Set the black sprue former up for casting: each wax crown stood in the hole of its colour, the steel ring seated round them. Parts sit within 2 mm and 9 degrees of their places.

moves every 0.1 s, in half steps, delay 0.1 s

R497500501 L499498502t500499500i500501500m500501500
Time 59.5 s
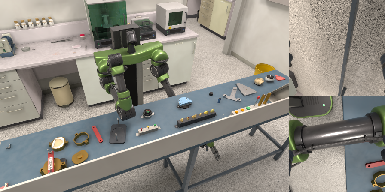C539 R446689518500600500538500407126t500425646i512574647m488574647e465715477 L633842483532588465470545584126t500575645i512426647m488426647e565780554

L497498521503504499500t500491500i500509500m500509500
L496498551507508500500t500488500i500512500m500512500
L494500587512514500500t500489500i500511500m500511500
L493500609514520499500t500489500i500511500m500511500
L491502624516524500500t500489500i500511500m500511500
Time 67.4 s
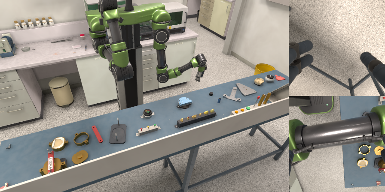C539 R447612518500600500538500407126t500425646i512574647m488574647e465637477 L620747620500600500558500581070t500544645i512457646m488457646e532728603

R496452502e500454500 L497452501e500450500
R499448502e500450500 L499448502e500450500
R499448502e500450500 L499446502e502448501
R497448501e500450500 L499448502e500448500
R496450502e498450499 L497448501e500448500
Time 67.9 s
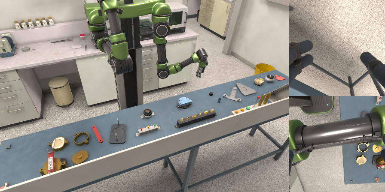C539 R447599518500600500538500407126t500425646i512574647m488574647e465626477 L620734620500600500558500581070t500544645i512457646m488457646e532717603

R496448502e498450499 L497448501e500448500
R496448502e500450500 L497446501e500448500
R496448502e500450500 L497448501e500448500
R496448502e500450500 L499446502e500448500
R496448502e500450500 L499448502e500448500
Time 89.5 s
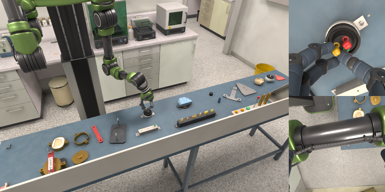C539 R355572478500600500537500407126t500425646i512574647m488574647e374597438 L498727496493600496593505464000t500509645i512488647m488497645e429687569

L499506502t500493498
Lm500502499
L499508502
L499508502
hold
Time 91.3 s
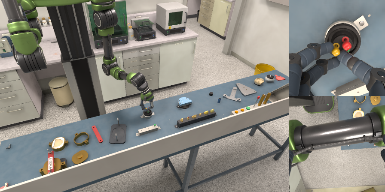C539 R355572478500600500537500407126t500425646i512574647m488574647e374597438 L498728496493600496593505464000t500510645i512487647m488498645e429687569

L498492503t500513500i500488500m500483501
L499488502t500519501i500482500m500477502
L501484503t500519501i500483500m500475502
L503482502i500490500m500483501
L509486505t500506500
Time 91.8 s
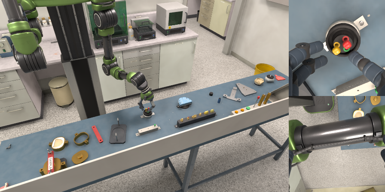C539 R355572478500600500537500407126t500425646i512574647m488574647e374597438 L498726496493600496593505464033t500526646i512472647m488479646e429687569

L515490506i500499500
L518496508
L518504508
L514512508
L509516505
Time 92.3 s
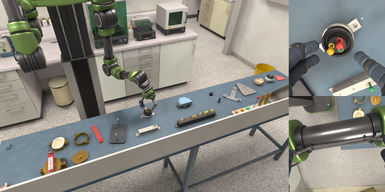C539 R355572478500600500537500407126t500425646i512574647m488574647e374597438 L500724497493600496593505464052t500535646i512466647m488467647e430687567

L502512504
hold
hold
hold
Lt500493500i500506500
Lt500496501i500503501
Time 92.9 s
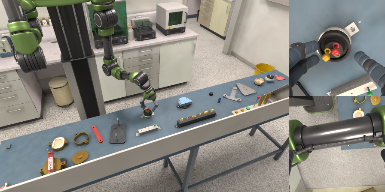C539 R355572478500600500537500407126t500425646i512574647m488574647e374597438 L502727498493600496593505464052t500535646i512466647m488467647e430687567

Lt500496501i500503501
Lt500496501i500503501
Lt500495501i500503501
Lt500494500i500503501
Lt500493500i500504501
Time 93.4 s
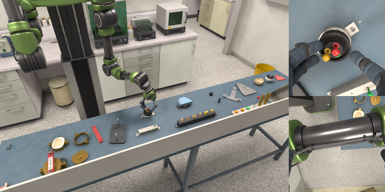C539 R355572478500600500537500407126t500425646i512574647m488574647e374597438 L502727498493600496593505464042t500528647i512471648m488467647e430687567

Lt500493499i500505500
Lt500493499i500505500
Lt500493499i500506500
Lt500493499i500506499
Lt500493499i500506499
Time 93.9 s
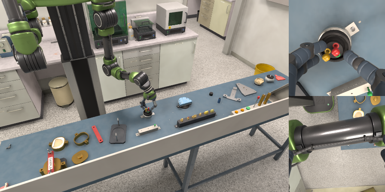C539 R355572478500600500537500407126t500425646i512574647m488574647e374597438 L502727498493600496593505464028t500517646i512477649m488467647e430687567

Lt500493499i500506499
Lt500493499i500505500
Lt500495499i500505499
Lt500493498i500506499
Lt500492497i500507498
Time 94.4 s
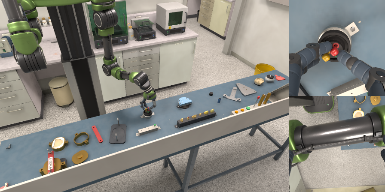C539 R355572478500600500537500407126t500425646i512574647m488574647e374597438 L502727498493600496593505464016t500508645i512484648m488467647e430687567

Lt500492496
Lt500492496
Lt500493496
Lt500495497i500507498
Lt500496498
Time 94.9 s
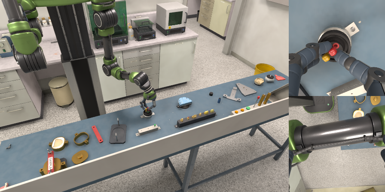C539 R355572478500600500537500407126t500425646i512574647m488574647e374597438 L502727498493600496593505464012t500505644i512484648m488467647e430687567

hold
hold
L500498500502500504500t500502501
L503500499504500509500t500503501
L504500498508500514500t500503501
L504502498508500514500
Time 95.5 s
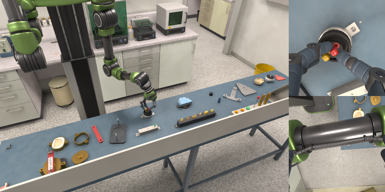C539 R355572478500600500537500407126t500425646i512574647m488574647e374597438 L502727498490599498593509464015t500508645i512486648m488467647e431687566

L504502498508500514500t500497499
L503500499506500510500t500494498
L502500501503500506500
hold
Lt500498499
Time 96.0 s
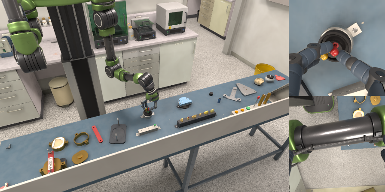C539 R355572478500600500537500407126t500425646i512574647m488574647e374597438 L503727497482598502592518465014t500508645i512486648m488467647e436687561

Lt500497498
Lt500496498
Lt500489495i500508498
Lt500483491i500513495
hold
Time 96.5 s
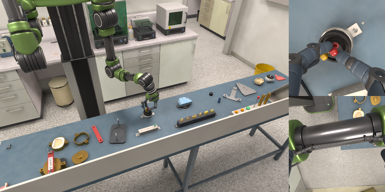C539 R355572478500600500537500407126t500425646i512574647m488574647e374597438 L503727497482598503592518465013t500505644i512485648m488467647e436687561

L499498502500500500500t500488493i500516493
Lt500491495i500518493
hold
Lt500492495
hold
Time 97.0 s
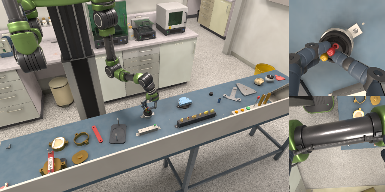C539 R355572478500600500537500407126t500425646i512574647m488574647e374597438 L503728497481598503592518465010t500502642i512483649m488467647e436687561

hold
hold
Lm500492500
hold
hold
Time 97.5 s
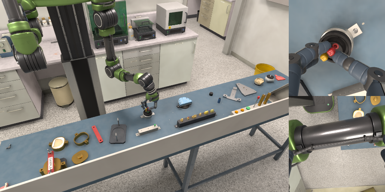C539 R355572478500600500537500407126t500425646i512574647m488574647e374597438 L503728497481598503592518465011t500502642i512483649m488465647e436687561

hold
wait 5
L500498500504500505500
L501500498508500509500
L503502499511500513500
L503502499510500515500
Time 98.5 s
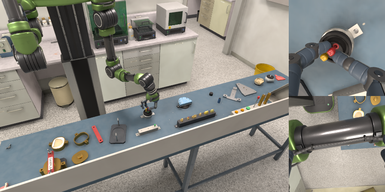C539 R355572478500600500537500407126t500425646i512574647m488574647e374597438 L503728497479598505591521466014t500502642i512483649m488459647e437687560

L503502499507500511500
L500502500505500507500
L499502502
L499502502
hold
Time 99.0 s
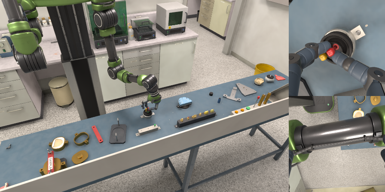C539 R355572478500600500537500407126t500425646i512574647m488574647e374597438 L503728497471595510589530467014t500501641i512483649m488459647e442686556

hold
L500502500
L500504500
L500506500
L500506500
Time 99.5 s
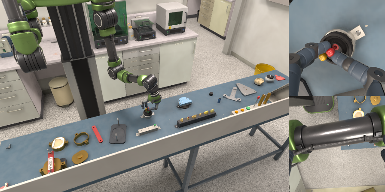C539 R355572478500600500537500407126t500425646i512574647m488574647e374597438 L503728497471595511589531467013t500501641i512483649m488459647e442686555

L500508500
L500508500
hold
hold
L499502502
L500500500
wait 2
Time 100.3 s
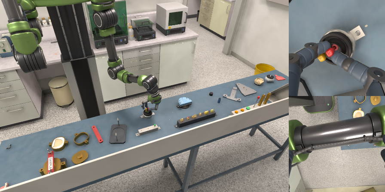C539 R355572478500600500537500407126t500425646i512574647m488574647e374597438 L503729497471595511589531467013t500501641i512482649m488459647e442686555

hold
Lt500514505i500492500
Lt500515505i500493500
Lt500516505i500493499
Lt500513503i500492500
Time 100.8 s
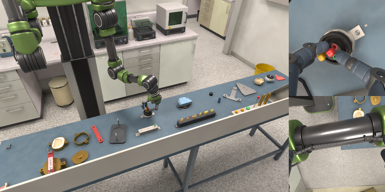C539 R355572478500600500537500407126t500425646i512574647m488574647e374597438 L504729497471595510589531467024t500510644i512478648m488459647e442686555

L498498503t500508501i500494499
Lt500503500
Lt500499499
Lt500498499i500499499
hold
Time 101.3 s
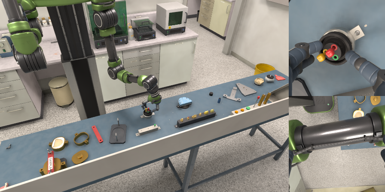C539 R355572478500600500537500407126t500425646i512574647m488574647e374597438 L504729497471595510589530467039t500521646i512471647m488459647e442686555

hold
Lt500499500
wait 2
L497472501
L498448499
L502436489500492496500
L503446483500484493500
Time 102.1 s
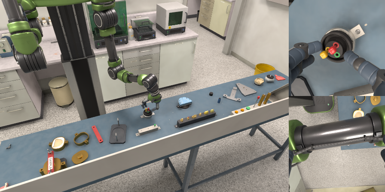C539 R355572478500600500537500407126t500425646i512574647m488574647e374597438 L504725497472595510589530467037t500519646i512470647m488459647e442686555

L502466485
L501484494499492497500
hold
L499498502
hold
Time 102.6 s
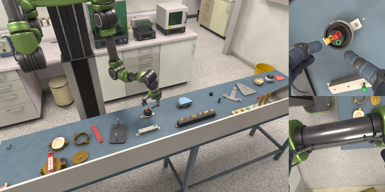C539 R355572478500600500537500407126t500425646i512574647m488574647e374597438 L504718494474596508593527474037t500519646i512470647m488459647e444686553

L498498499501498498500i500504500m500504500
L503498488501486494500i500512500m500512500
L506498473499472490500m500512500
L509498464498464487500i500505500m500512500
L510498459497460485500i500503500m500513500
L511498458497458485500t500499500i500501500m500505500
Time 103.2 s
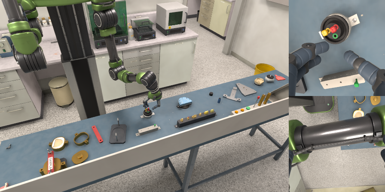C539 R355572478500600500537500407126t500425646i512574647m488574647e374597438 L505718491477597505596524484027t500519646i512480647m488469647e445685551

L511498458496458486500t500495498i500505499m500502499
L511498458494458487500t500500499i500501500m500504500
L512498459494458487500t500498499i500502499m500504499
L511498458494458487500t500495498i500504498m500507498
L511498460493460489500t500491497i500507498m500507498
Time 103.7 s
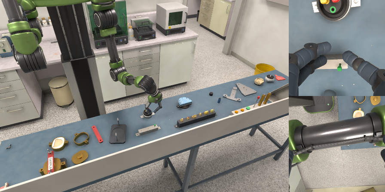C539 R355572478500600500537500407126t500425646i512574647m488574647e374597438 L509718480488599496598512518019t500517644i512483646m488479647e447684546

L510498459492460491500t500494498i500505499m500505499
L511500460492458491500t500507503i500496502m500499502
L510500462492458491500
L509502464489460491500m500498501
L507506467488462493500
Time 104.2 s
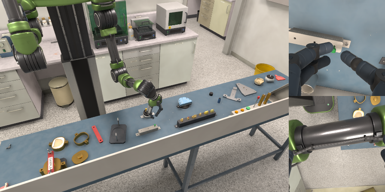C539 R355572478500600500537500407126t500425646i512574647m488574647e374597438 L512718471499599488588507548015t500516645i512485646m488483646e450682539

L506514473490466494500
L505536480493478496500
L505554484
L501562491
L499552497
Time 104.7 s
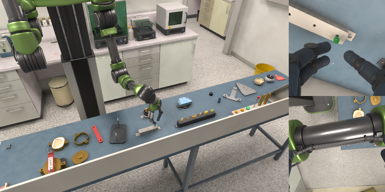C539 R355572478500600500537500407126t500425646i512574647m488574647e374597438 L514724464506598482576507565019t500519646i512483647m488483646e451681536

L497532501
L499514502
hold
hold
hold
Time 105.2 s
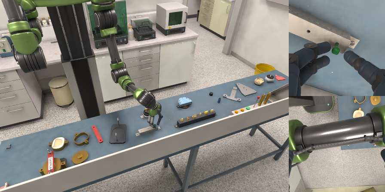C539 R355572478500600500537500407126t500425646i512574647m488574647e374597438 L514731464506598482576507565019t500519646i512483647m488483646e451681536

Lt500494500i500505500m500504500
hold
Lt500494500i500506500m500505500
Lt500494500i500506500m500505500
Lt500494500i500506500m500505500
Lt500499499i500501499m500505500
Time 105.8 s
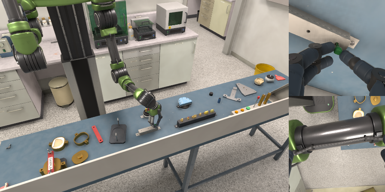C539 R355572478500600500537500407126t500425646i512574647m488574647e374597438 L514731464506598482576507565006t500512646i512488647m488488647e451681536

Lm500505500
Lm500505500
Lt500496499i500504499m500500499
Lt500493498i500506498m500501498
Lt500491497i500508498m500503498
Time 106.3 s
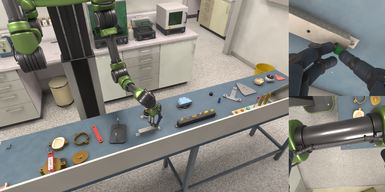C539 R355572478500600500537500407126t500425646i512574647m488574647e374597438 L514731464506598482576507565003t500511645i512488647m488494646e451681536

Lt500492497i500509497
L498488503i500510496
L499470502i500511496
L497446510
L492426523500498500500
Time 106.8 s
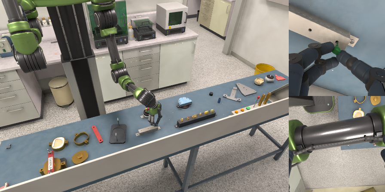C539 R355572478500600500537500407126t500425646i512574647m488574647e374597438 L514730464506598482576507565000t500508645i512488647m488496645e451681536

L482430547500496500500
L471452575500492500500
L465478593500490500500
L464494599502490501500
L467500589502492501500
